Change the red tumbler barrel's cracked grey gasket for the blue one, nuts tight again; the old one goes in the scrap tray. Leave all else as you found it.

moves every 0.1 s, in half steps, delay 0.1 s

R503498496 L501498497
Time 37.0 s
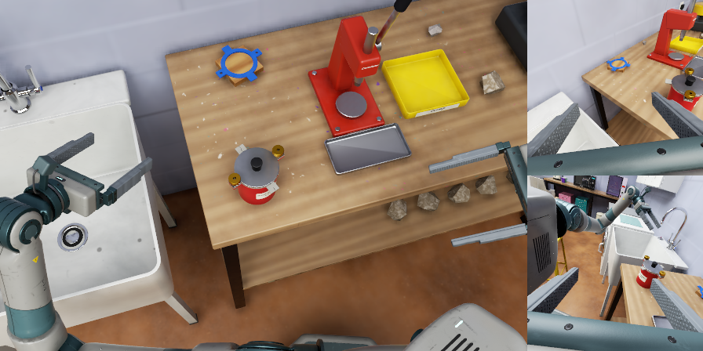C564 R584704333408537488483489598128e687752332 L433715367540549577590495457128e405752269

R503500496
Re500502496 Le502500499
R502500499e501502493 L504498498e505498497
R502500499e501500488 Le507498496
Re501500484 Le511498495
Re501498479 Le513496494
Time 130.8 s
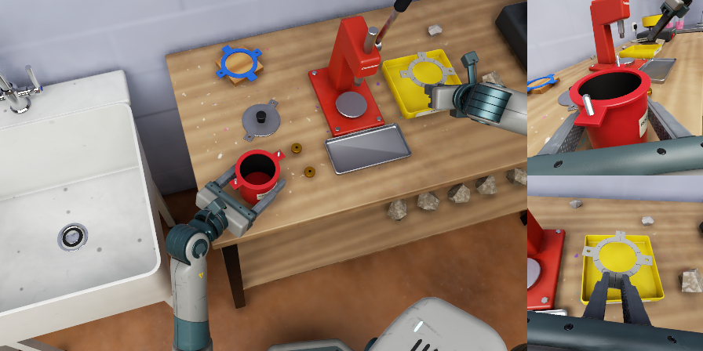C564 R612749433493573568599500510021e680682334 L506757377560525576578500438089e468790258

hold
hold
hold
hold
hold
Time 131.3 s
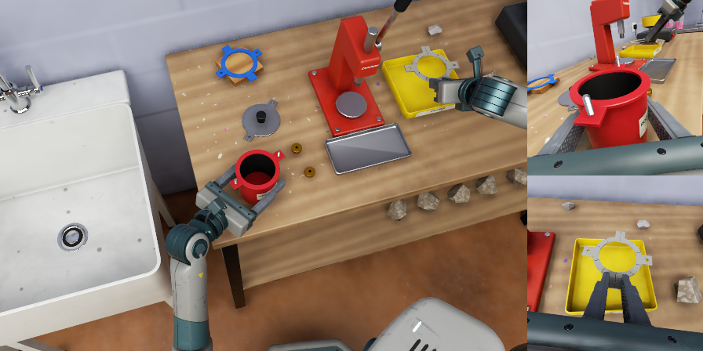C564 R614750436492572569599500511021e680682334 L506757377560525576578500438089e468790258

R496498497
R495498498
hold
hold
R496496497
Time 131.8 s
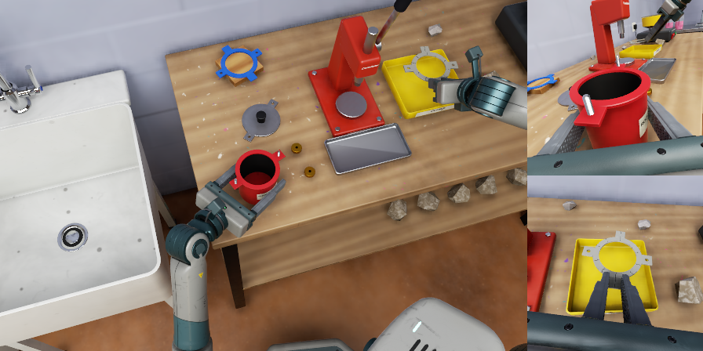C564 R614750437492572568599500511021e680682334 L506757377560525576578500438089e468790258

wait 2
R494514492
R489534487
R490556489
R492564493
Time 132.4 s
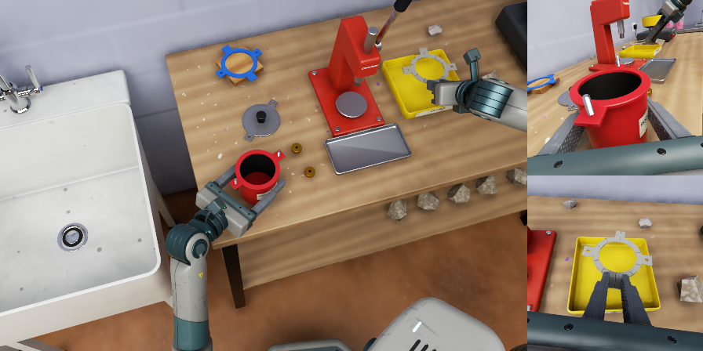C564 R613753436492573568599500511021e680684334 L506757377560525576578500438089e468790258

R498558496e487530511
R498540496e492520506
R499520498e494508505
hold
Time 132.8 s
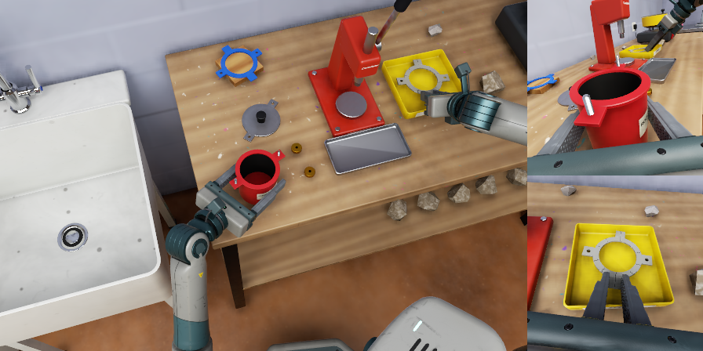C564 R612763435492573568599500511021e678689335 L506757377560525576578500438089e468789257

hold
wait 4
R501496497
hold
hold
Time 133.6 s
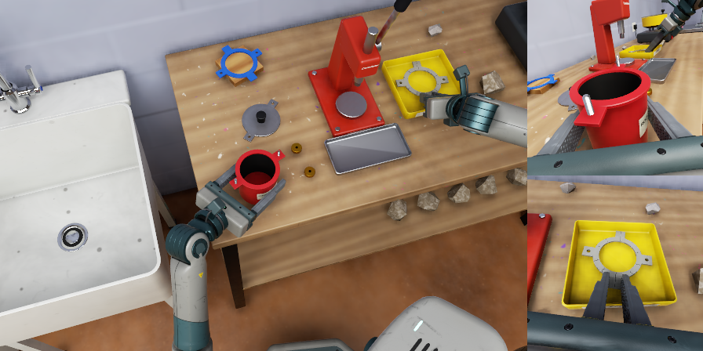C564 R612764435492572568599500511021e678689336 L506757377560525576578500438089e468789257

hold
R499496498500500500512
hold
hold
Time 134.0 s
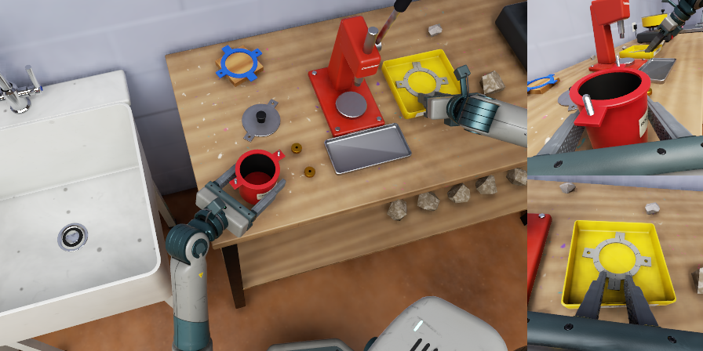C564 R612764435492573568599500511033e679689335 L506757377560525576578500438089e468789257

hold
R499496498
R498480496
R498464496
R498450496
R495450494
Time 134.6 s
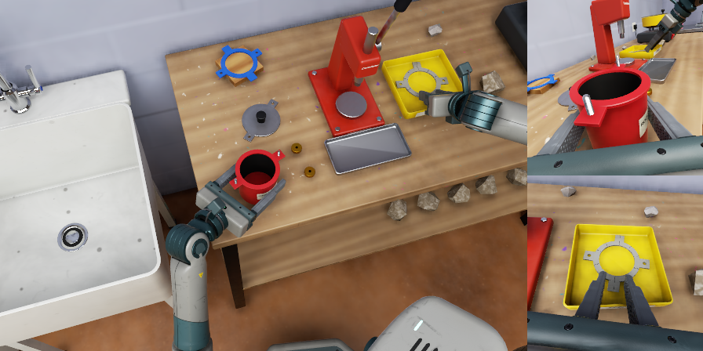C564 R612760435492572568599500511033e679687335 L506757377560525576578500438089e468789257

R472456480
R448468461500500500503e488486512
R417482445e471492528
R399490434500504500503e454502538
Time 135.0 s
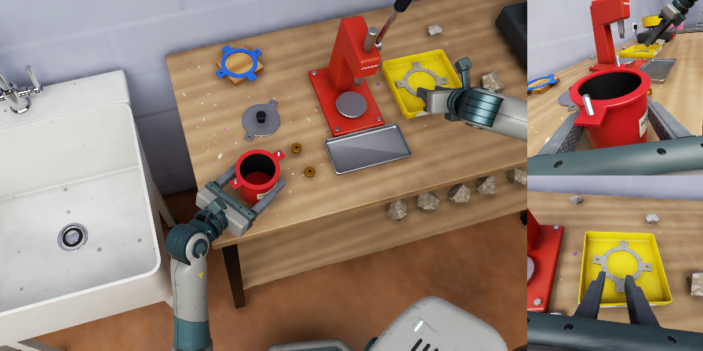C564 R607754431492572568599500511036e679685335 L506757377560525576578500438089e468789257

R386498431500508500500e435506554
R381502434500514500500
R377504440500516500500
R374506448499514498503e389514572
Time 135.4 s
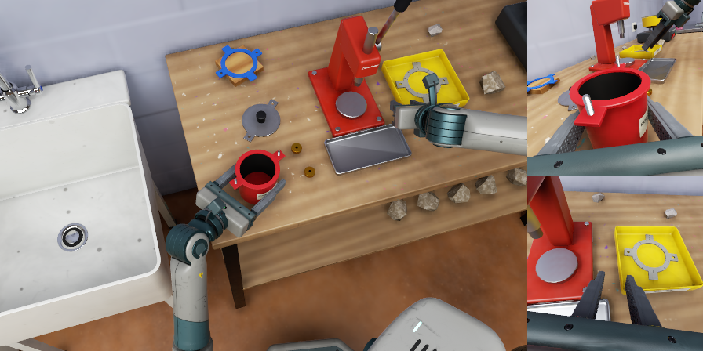C564 R588754420496572569600500506037e670685343 L506757377560525576578500438089e468790258

R370506457499512498500e376514570 Le500494500
R366506468e373512564
R364504482500502500500e373512555
R362504496500494500503e375514546
